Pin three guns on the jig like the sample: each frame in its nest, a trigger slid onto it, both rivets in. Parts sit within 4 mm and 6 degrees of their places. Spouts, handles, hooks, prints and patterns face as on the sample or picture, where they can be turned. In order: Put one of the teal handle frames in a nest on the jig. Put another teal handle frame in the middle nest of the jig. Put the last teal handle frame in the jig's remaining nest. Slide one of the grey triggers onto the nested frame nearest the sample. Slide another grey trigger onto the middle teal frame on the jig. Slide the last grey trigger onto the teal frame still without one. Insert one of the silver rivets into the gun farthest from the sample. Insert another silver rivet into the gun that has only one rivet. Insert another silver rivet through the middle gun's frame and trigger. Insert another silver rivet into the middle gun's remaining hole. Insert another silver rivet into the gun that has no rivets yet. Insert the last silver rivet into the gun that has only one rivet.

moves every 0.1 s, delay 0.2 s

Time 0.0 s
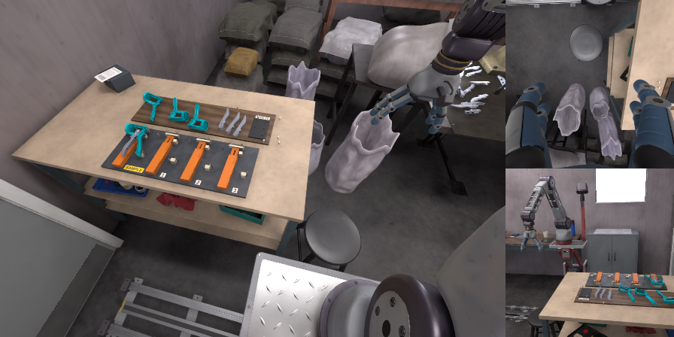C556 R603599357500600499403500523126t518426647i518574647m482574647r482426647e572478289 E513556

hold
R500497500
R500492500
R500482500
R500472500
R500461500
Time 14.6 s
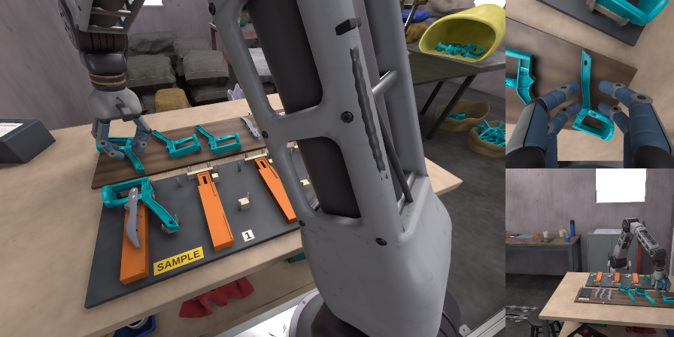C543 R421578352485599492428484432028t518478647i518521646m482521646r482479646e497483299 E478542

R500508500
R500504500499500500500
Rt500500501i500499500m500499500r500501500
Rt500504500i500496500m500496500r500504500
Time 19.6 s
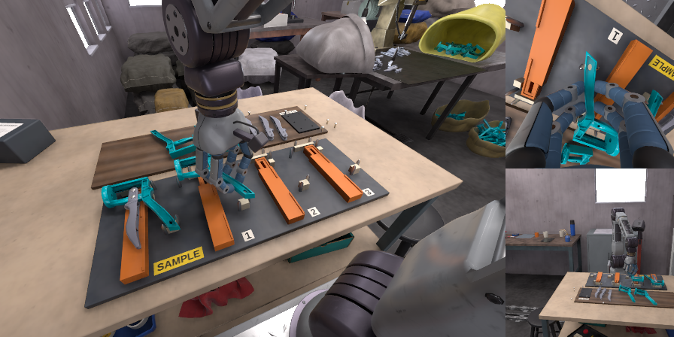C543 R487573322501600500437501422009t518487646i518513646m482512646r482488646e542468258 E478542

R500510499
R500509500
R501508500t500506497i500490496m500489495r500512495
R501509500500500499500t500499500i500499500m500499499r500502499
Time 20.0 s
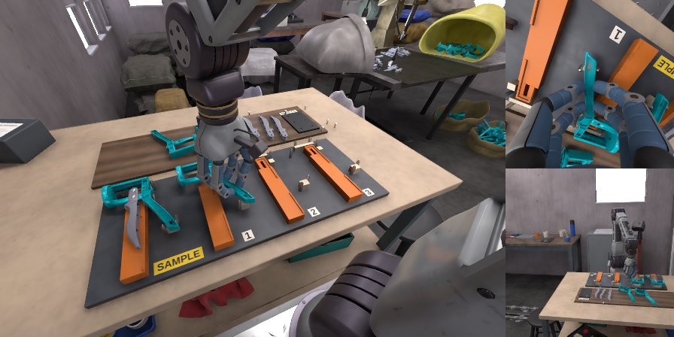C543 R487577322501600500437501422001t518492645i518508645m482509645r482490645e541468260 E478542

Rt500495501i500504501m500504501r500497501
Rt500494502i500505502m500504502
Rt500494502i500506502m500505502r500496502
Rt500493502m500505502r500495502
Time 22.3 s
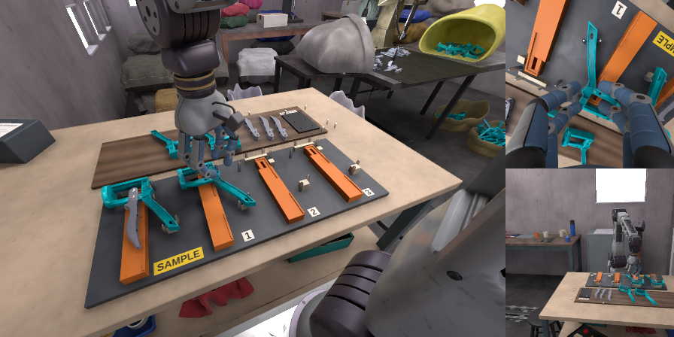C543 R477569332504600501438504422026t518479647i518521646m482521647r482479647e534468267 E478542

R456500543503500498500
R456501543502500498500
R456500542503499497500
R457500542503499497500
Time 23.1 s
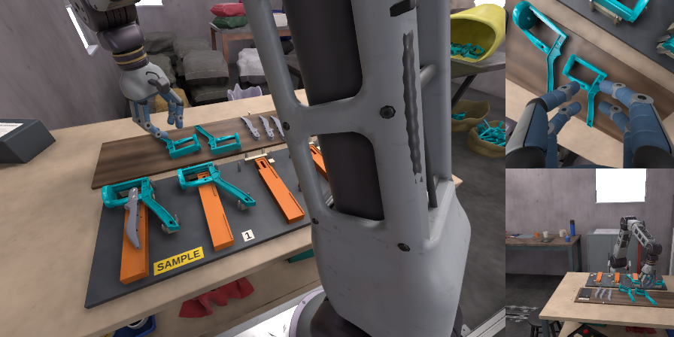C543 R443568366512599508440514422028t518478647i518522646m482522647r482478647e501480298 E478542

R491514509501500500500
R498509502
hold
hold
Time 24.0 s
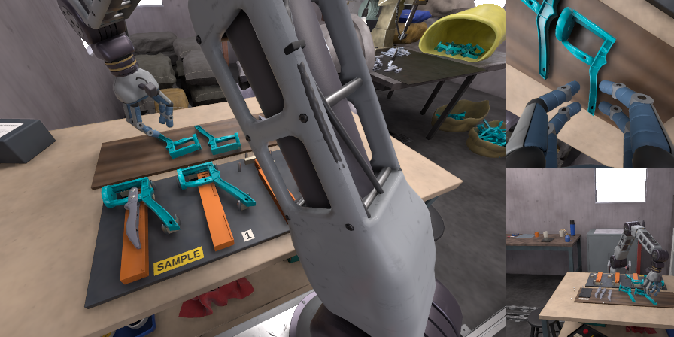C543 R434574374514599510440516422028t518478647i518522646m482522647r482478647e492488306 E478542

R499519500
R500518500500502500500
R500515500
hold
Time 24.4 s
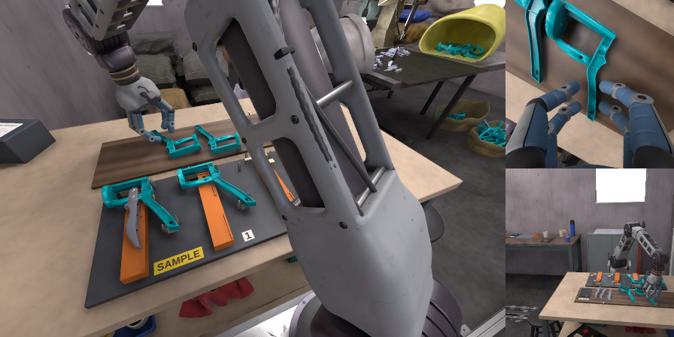C543 R433580374515598509438517423028t518478647i518522646m482522647r482478647e490489307 E478542

R500503500
hold
Rt500504500i500497500m500498500r500503500
Rt500505500i500496500m500496501r500505500
Rt500505500i500496500
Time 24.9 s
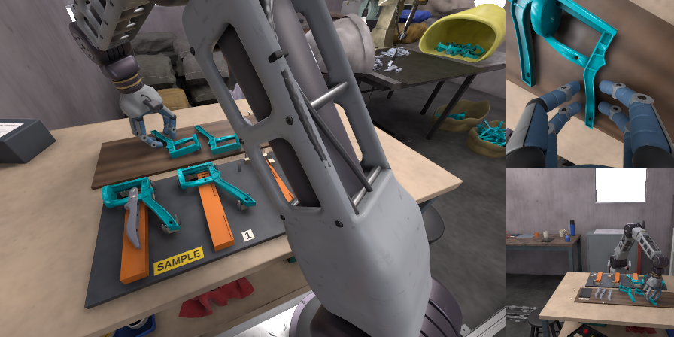C543 R433584374515598509437516424028t518478647i518522646m482521646r482478647e490490308 E478542

Rt500505500i500496500m500496501r500505500
Rt500505500i500496500m500496500r500505500
Rt500505500i500496500m500495500r500505500
Rt500505500i500496500m500495500r500505500
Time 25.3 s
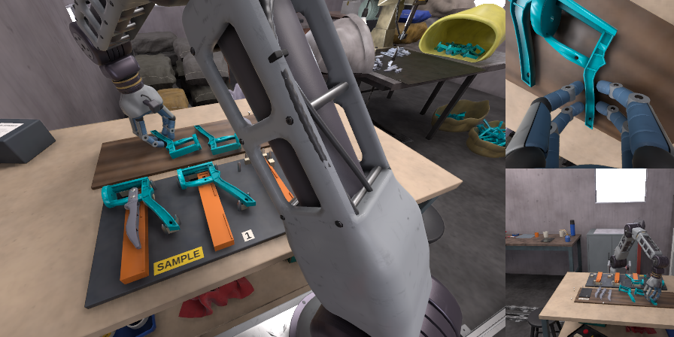C543 R433584374515598509437516424017t518485647i518518646m482517647r482483647e490490308 E478542

Rt500500499i500496500m500501500r500505500
Rt500502499i500499499m500498499r500502499
Rt500507497i500491497m500491497r500509496
Rt500512495i500485493m500483493r500516492
Rt500514494i500480491m500479491r500520490
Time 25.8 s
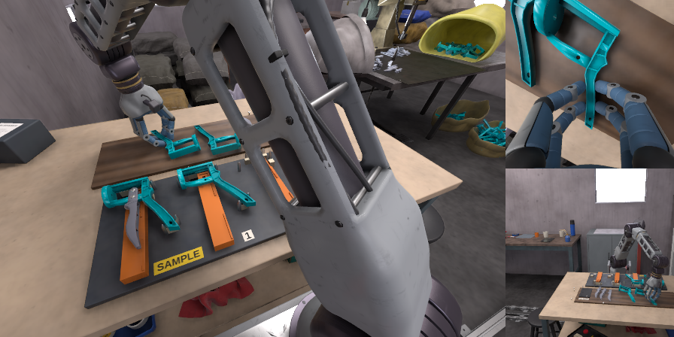C543 R433584375515598509437517424012t518487647i518515647m482515646r482487647e490490308 E478542

Rr500519491
hold
Ri500482492
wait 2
R501494500
R501486500
R501473500
R501464499500502500500
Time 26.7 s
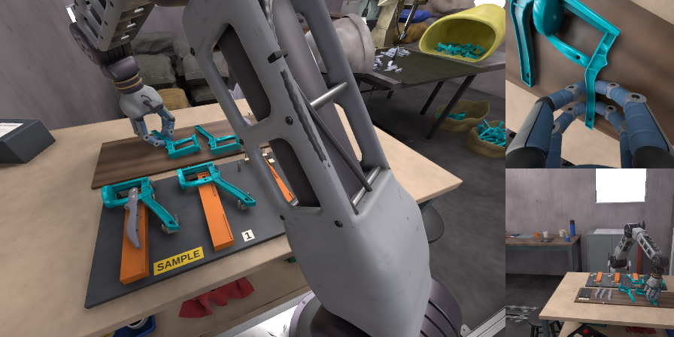C543 R434583374515598509437517424009t518489646i518514646m482513646r482488646e490490308 E478542

R507460497501507501500
R513465494502513502500
R518476492502517502500
R519487491502519502500
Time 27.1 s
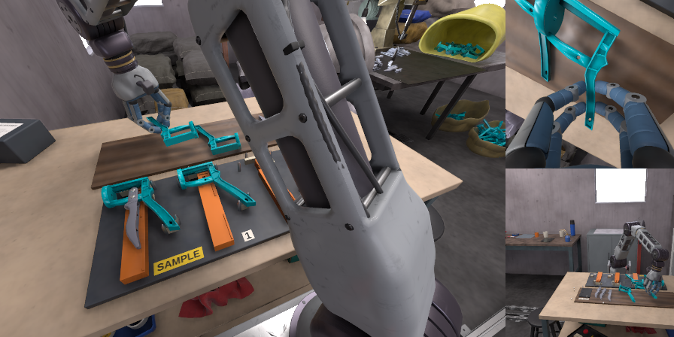C543 R435571374515599509434517426009t518489646i518514646m482513646r482488646e493487305 E478542

R520495491502520502500
R520498491502521503500
R520500491501521503500
R520500491501520502500
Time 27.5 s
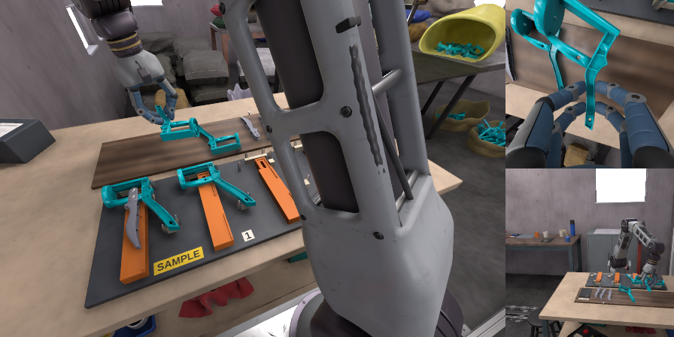C543 R442564371514599509417516446009t518489646i518514646m482513646r482488646e500482300 E478542

R520500491501520502500
R520500491502520502500
R520500491502521502500
R520500490501520502500
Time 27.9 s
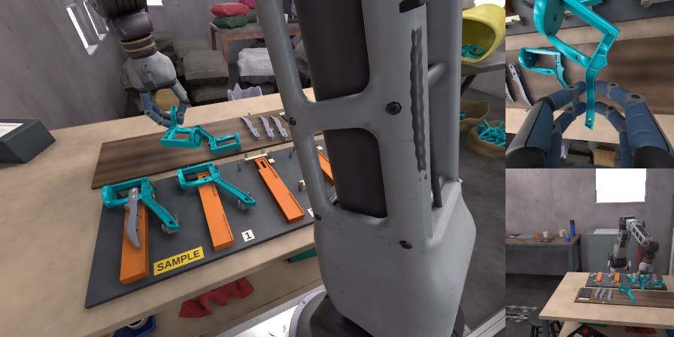C543 R450564367512599507405514472009t518489646i518514646m482513646r482488646e506478296 E478542

R520499490501520503500
R520499491501520503500
R520499491501521502500
R520500491501521502500
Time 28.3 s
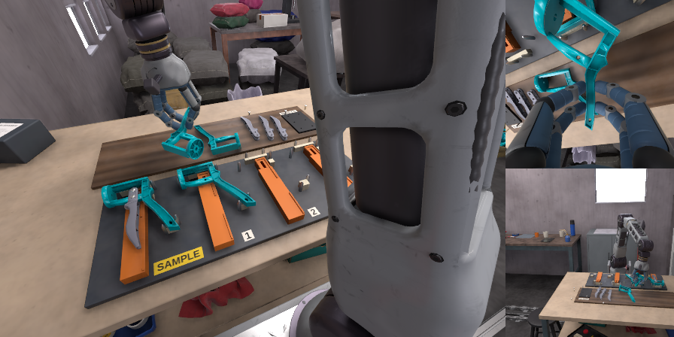C543 R458564363511599506401511500009t518489646i518514646m482513646r482488646e512475292 E478542

R520500490501520502500
R520500491501520502500
R520500491501520502500
R520499491501521502500
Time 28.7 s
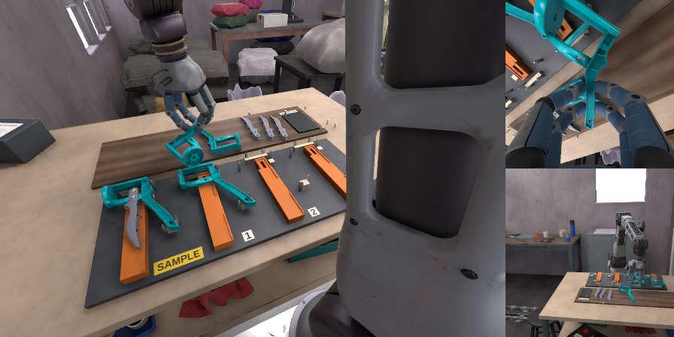C543 R466564360509599506404507528009t518489646i518514646m482513646r482488646e518472287 E478542

R521499491501521502500
R520500491501520502500
R520500491501520502500
R520500491500520502500
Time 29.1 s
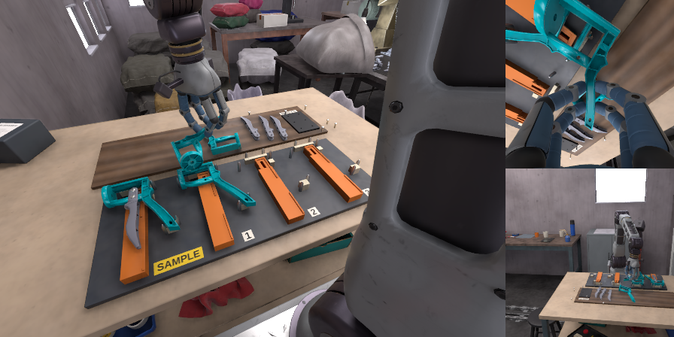C543 R474564356508600505416504555009t518489646i518514646m482513646r482488646e523471282 E478542

R520499490500521502500
R520500491500521501500
R520499491501520501500
R520500491500520501500
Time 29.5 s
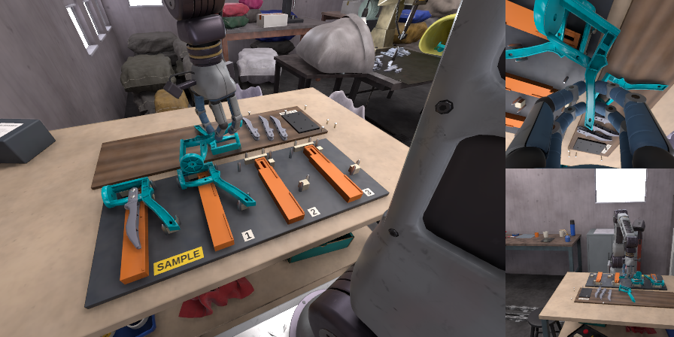C543 R482564352506600504435501576009t518489646i518514646m482513646r482488646e528469276 E478542

R520499490500520502500
R520501491500521502500
R520499491501521502500
R520500491500520501500
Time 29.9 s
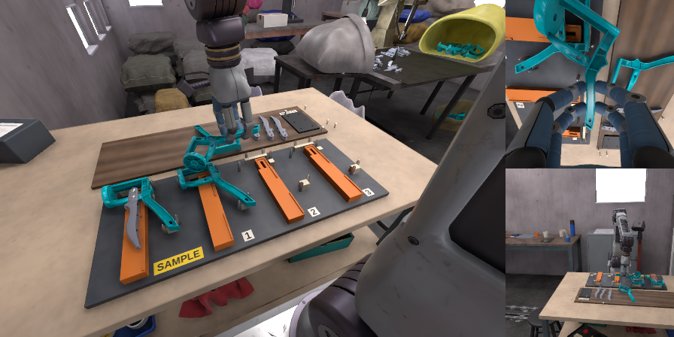C543 R490564348506600502459500591009t518489646i518514646m482513646r482488646e533468271 E478542

R520499490500520501500
R520500491500520501500
R521499491500521502500
R520500491500521502500
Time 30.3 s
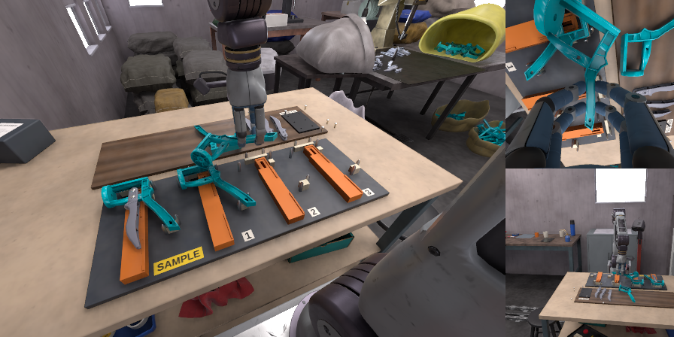C543 R498564345504600502486499599009t518489646i518514646m482513646r482488646e537468265 E478542

R520500490500521501500
R520500491500520501500
R520500491500520501500
R520500491500520501500
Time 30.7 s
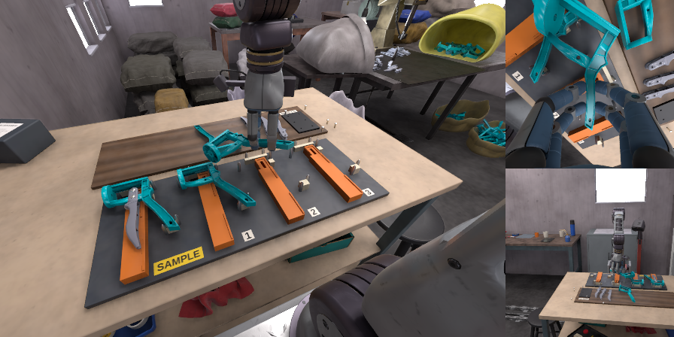C543 R506564341503600501515499599009t518489646i518514646m482513646r482488646e539468259 E478542

R520502491499521501500
R520505491499520501500
R518512492500519501500
R516519492500516501500
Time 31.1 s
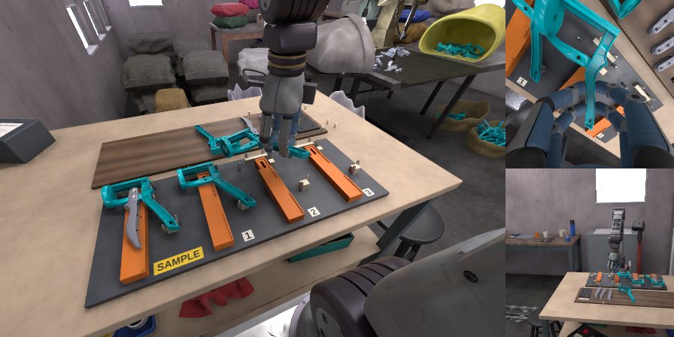C543 R514564338501600500542499591009t518489646i518514646m482513646r482488646e541469253 E478542

R510521495500510500500
R504517498500504500500
R500510500500501500500
hold
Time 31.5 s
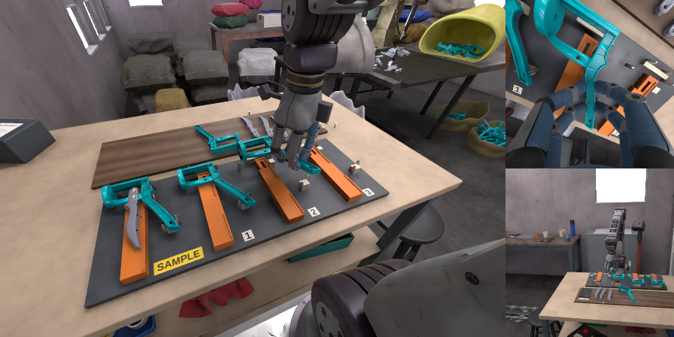C543 R520571335500600499561500579009t518489646i518514646m482513646r482488646e540469251 E478542

R500500500
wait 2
R500504501
R500509501501500501500
R500512501
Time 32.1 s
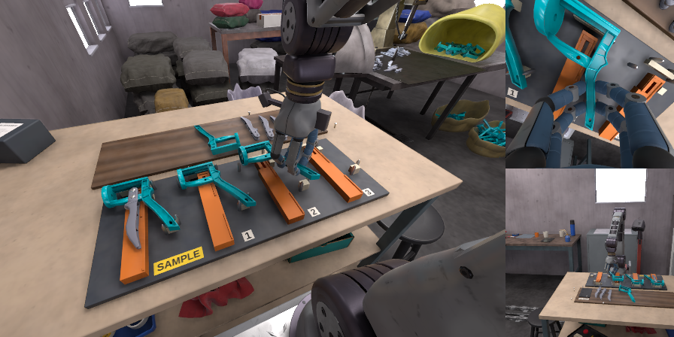C543 R521573335500600499562500578009t518489646i518514646m482513646r482488646e540469252 E478542

R499510501
R499510501
R500508500t500510496i500485494m500485494r500514494
R500505500t500503499i500495498m500495498r500505498
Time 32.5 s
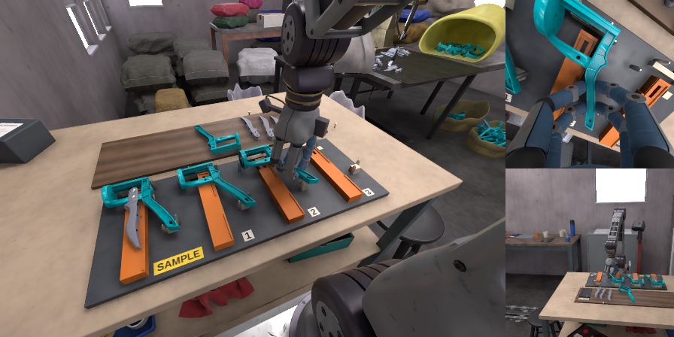C543 R520577335500600500562500578009t518489646i518514646m482513646r482488646e539468254 E478542

Rt500499500i500501500m500501500r500499500
hold
Rt500499500i500501500r500499500
Rm500501500
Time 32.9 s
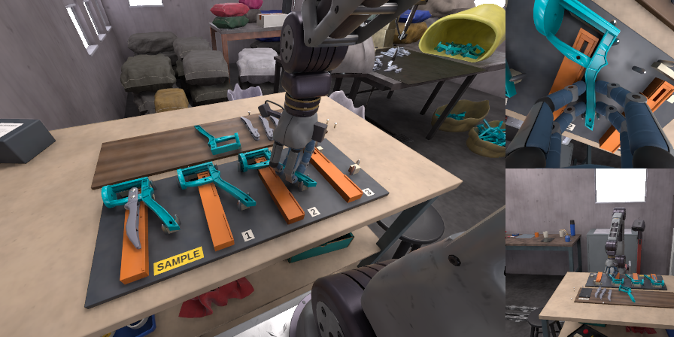C543 R520579335499600500562500578012t518487647i518515646m482515646r482486646e539468256 E478542

Rt500497500i500503500m500503500r500497500
Rt500495500i500504500m500504500r500496500
Rt500494500
Ri500501500m500501500r500498500
Rt500496500i500499500m500499500
Ri500498500
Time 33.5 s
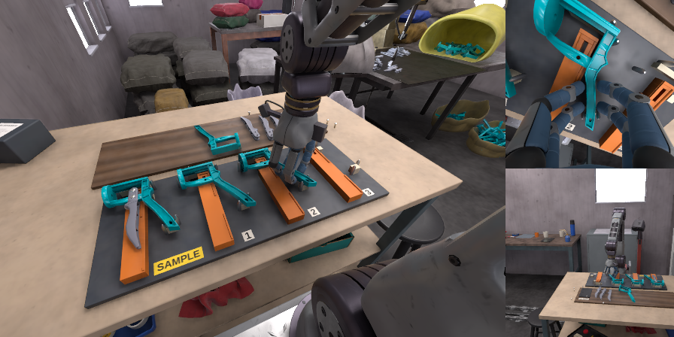C543 R520579335499600500562500578019t518484646i518519646m482519646r482483646e539468256 E478542

hold
Rt500497501
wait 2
R500495500t500497502
R499487501
R493478505
R485473511500501499500t500499500i500502500m500502500r500498500
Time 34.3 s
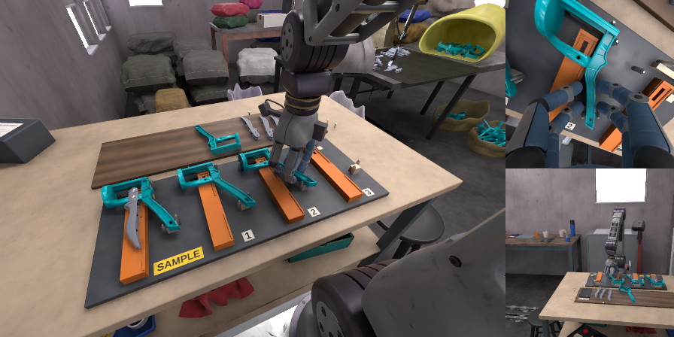C543 R520578335499600500562500578020t518481646i518517646m482518646r482482646e539468255 E478542

R473478522501503497500t500498499i500504500m500504500r500496500
R463486531501504497500
R456495536501505497500i500503500
R455498537502505497500t500499500
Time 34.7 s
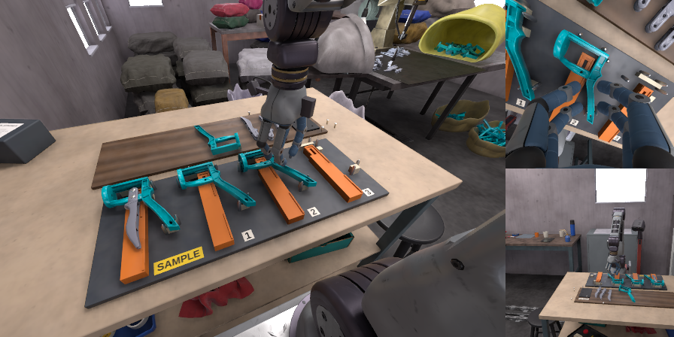C543 R513569341502600501564498577024t518479647i518520646m482520646r482480646e540468256 E478542

R454501538502505496500
R453500538502505497500
R453500538502505497500
R454500538503505497500
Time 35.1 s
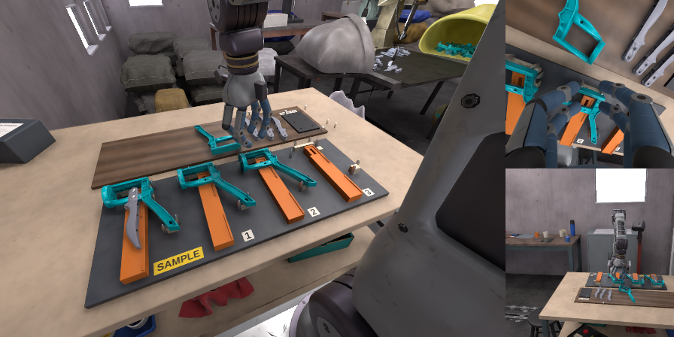C543 R495568356508600502569493572028t518478646i518522646m482521646r482478646e532469274 E478542

R454501538503505497500
R455501537503504497500
R460505533502504497500
R467509527502503498500
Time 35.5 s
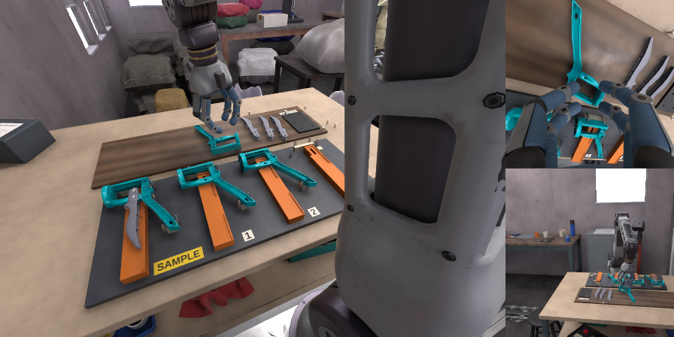C543 R476568371512599505573488567028t518478646i518522646m482522646r482478646e519473292 E478542

R479512517501502499500
R490512508
R498509502
R500504501501500500500
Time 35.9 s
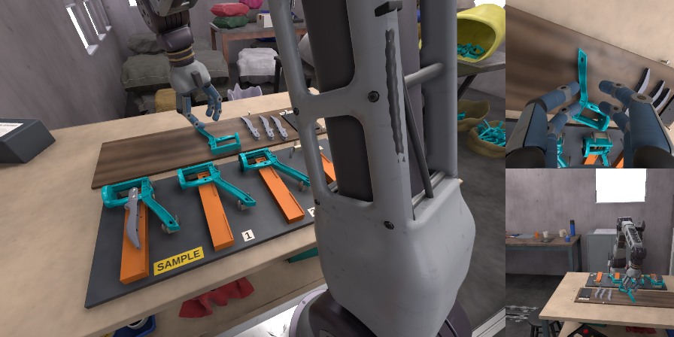C543 R465572381516599506575484564028t518478646i518522646m482522646r482478646e508480303 E478542

R500500500
hold
hold
hold
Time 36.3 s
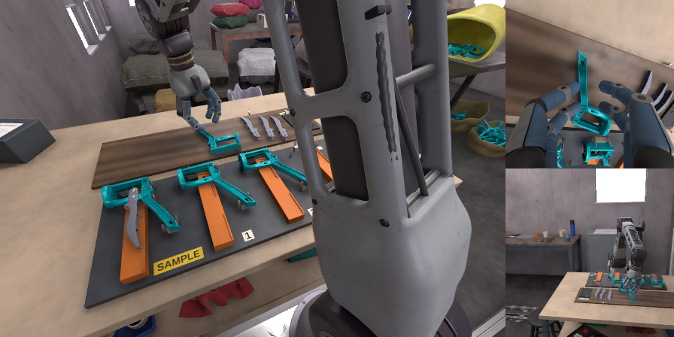C543 R464574381516598507575483564028t518478646i518522646m482522646r482478646e507481305 E478542

R500506499
R499512499
R498518499500499500500
R498520499
R499519499
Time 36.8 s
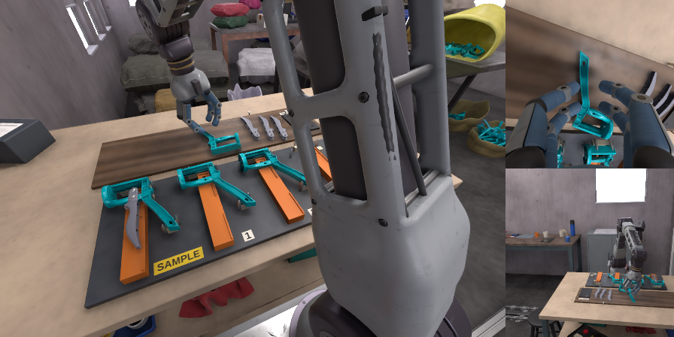C543 R464577381516599507575484564028t518478646i518522646m482522646r482478646e507481305 E478542

R500515499
R500508500
hold
hold
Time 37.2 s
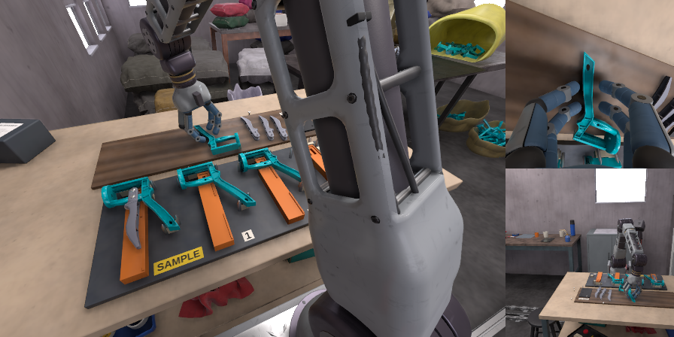C543 R464583380516599507575484564027t518478646i518522646m482522646r482478646e506482306 E478542

Rt500500501i500499500m500499500r500501500
Rt500503500i500496500m500496500r500505500
hold
Rt500504500i500496500m500496500
Rt500504500i500496500m500496500r500505500
Ri500496500m500496500r500505500
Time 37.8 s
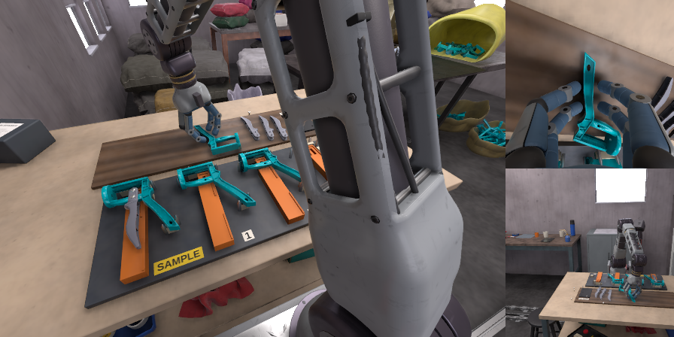C543 R464584380515599507575484564023t518481646i518519646m482519646r482481646e506482307 E478542

Rt500503500i500496500m500496500
Rt500503501i500496500m500496500r500505500
Rt500503501i500495500m500496500r500501500
Rt500499501i500499500m500499500r500502500
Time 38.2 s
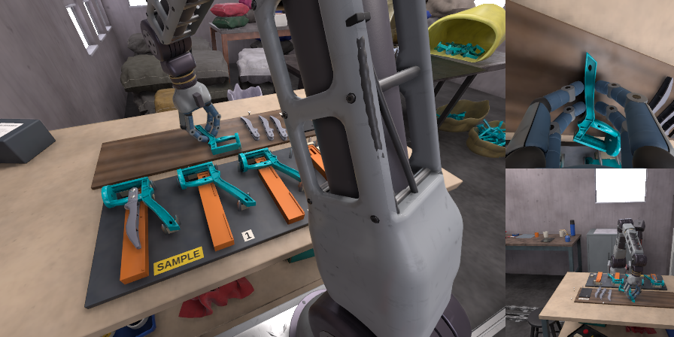C543 R464584380516599507575484564014t518485646i518515646m482515646r482486647e505483307 E478542

Rt500504498i500492497m500492497r500509497
Rt500509495i500485493m500485493r500517492
Rt500513494i500480491m500480491r500521490
Rm500481491
Rr500519491
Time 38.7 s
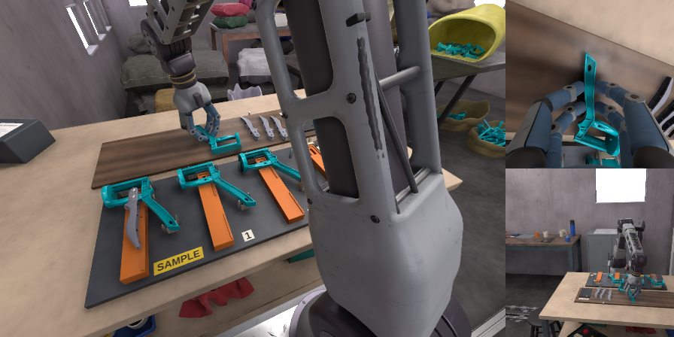C543 R464584380516599507575484564011t518486646i518513646m482513646r482488647e505483307 E478542

Ri500482492
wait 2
R500494500
R500486500
R500473500499499500500
R502463499499497500500
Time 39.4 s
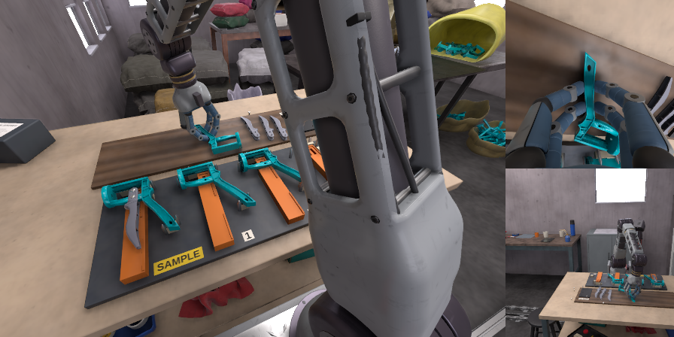C543 R464583380516599507575484564010t518487646i518512646m482513646r482488646e506482306 E478542

R508461497498492499500
R514465495498487499500
R517478494497483499500
R519487493496480499500
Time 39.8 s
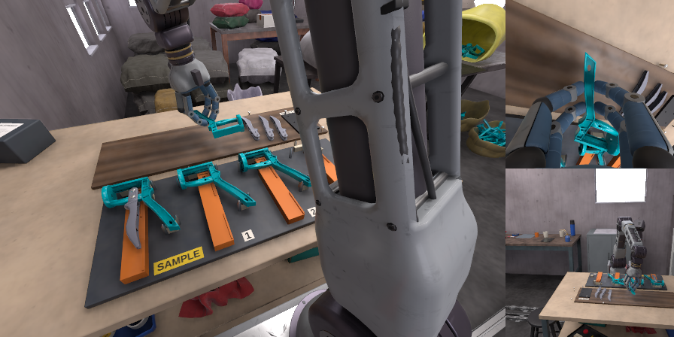C543 R466569380516599506570484570010t518487646i518512646m482513646r482488646e509480303 E478542

R520496493496479499500
R520498493496479499500
R520499493497480499500
R520501493496480499500
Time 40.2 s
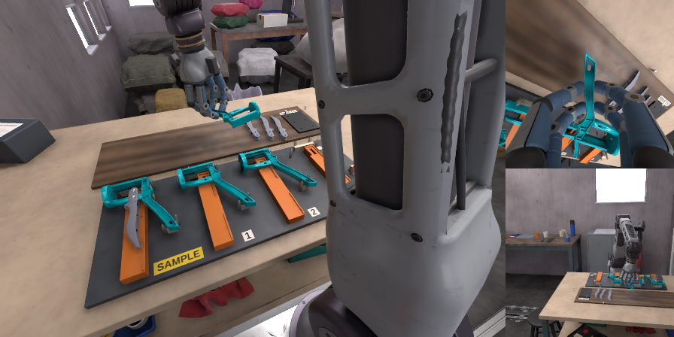C543 R473564377514599506548488587010t518487646i518512646m482513646r482488646e514476298 E478542

R520500493497480500500
R520500493497480499500
R520499493497479499500
R520500493496479499500
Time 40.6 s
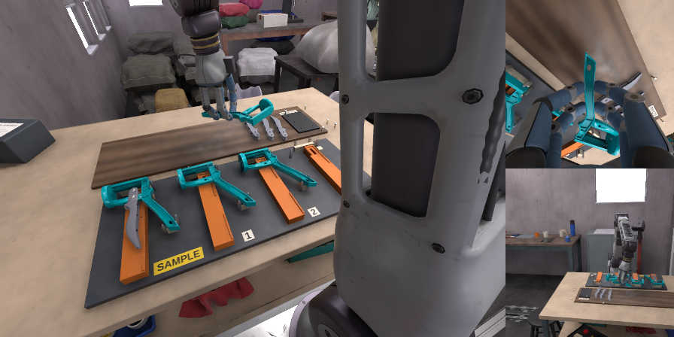C543 R481564374513599505522492597010t518487646i518512646m482513646r482488646e519474294 E478542

R520500492497480500500
R520499493497480500500
R520499493497479499500
R520500493497479499500
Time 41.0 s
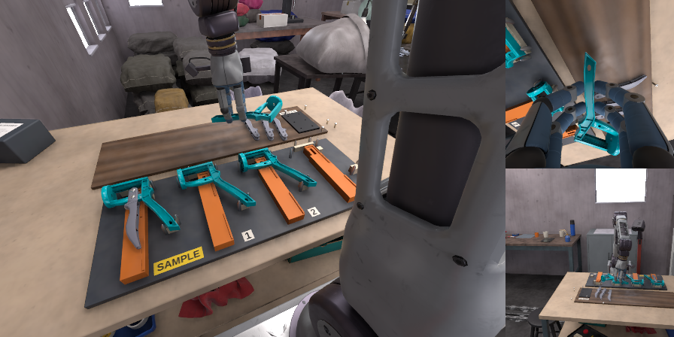C543 R489564371511599505494496600010t518487646i518512646m482513646r482488646e523472289 E478542

R520500492498479499500
R520500493498480500500
R519500493497480500500
R520499493497480499500
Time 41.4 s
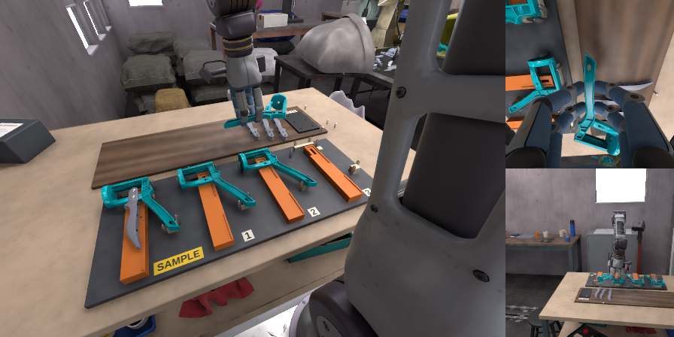C543 R497564368511599505465499594010t518487646i518512646m482513646r482488646e527471285 E478542

R520499493498479499500
R520499493498479500500
R520500493498479500500
R520500493498479499500
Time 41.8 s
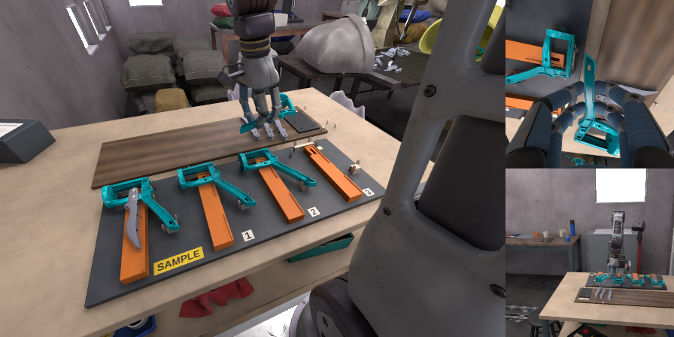C543 R505564366509599504440502580010t518487646i518512646m482513646r482488646e531470280 E478542

R520499492498479499500
R520500493498480500500
R520500493498480500500
R520500493498479500500
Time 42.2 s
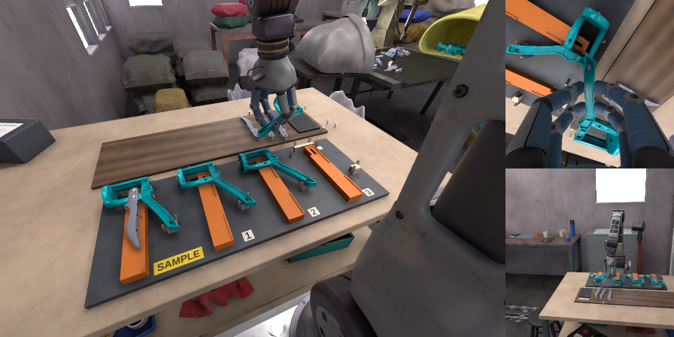C543 R513564363508600503420505559010t518487646i518512646m482513646r482488646e533469276 E478542

R520500492498479500500
R520499493498479500500
R520500493498479499500
R520500493498479499500
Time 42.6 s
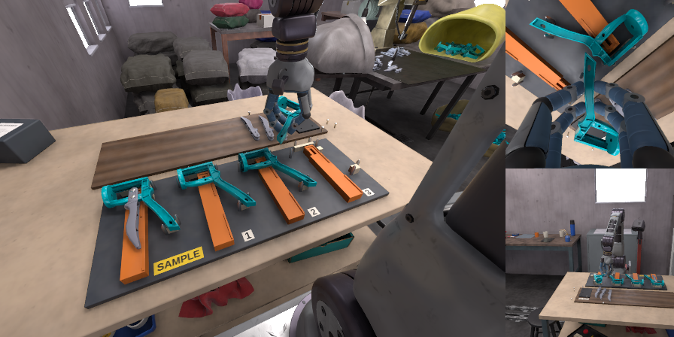C543 R521564360506600503406505534010t518487646i518512646m482513646r482488646e535468272 E478542

R520499493499480500500
R520499493499480500500
R520500492499479500500
R519500493499479500500
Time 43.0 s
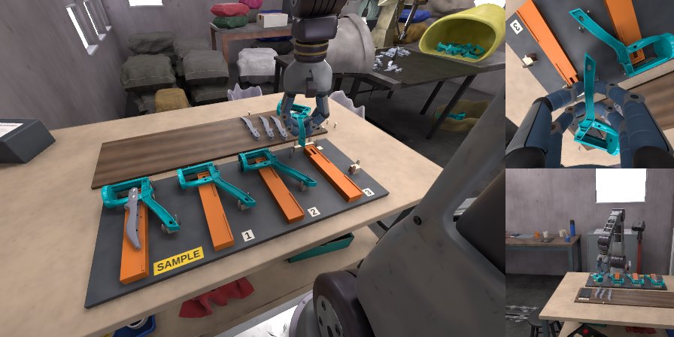C543 R529564357505600502400505506010t518487646i518512646m482513646r482488646e537468268 E478542

R520499493499479500500
R520500493498479500500
R520500493499479500500
R520500493499479501500
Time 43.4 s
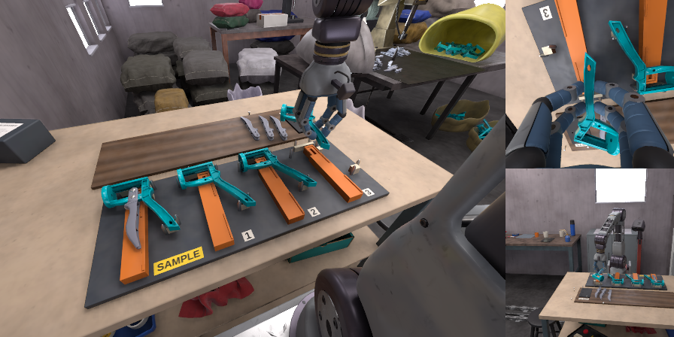C543 R537564354504600502403505477010t518487646i518512646m482513646r482488646e537468265 E478542

R520499492499479501500
R520500493499480500500
R519501493499480500500
R519505493499480500500
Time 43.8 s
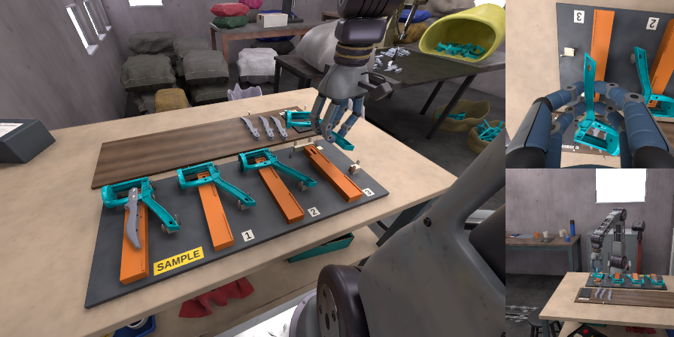C543 R545564351502600501413503450010t518487646i518512646m482513646r482488646e537468262 E478542

R518512493499480500500
R516518494500483500500
R511520496500489500500
R505517499500495500500
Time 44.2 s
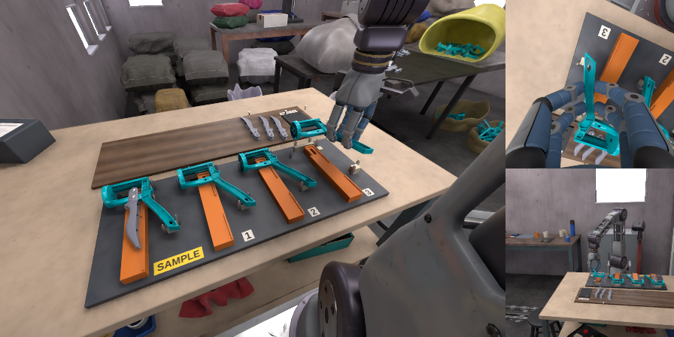C543 R552567349502600501430502428010t518487646i518512646m482513646r482488646e537468262 E478542

R501510500
hold
hold
hold
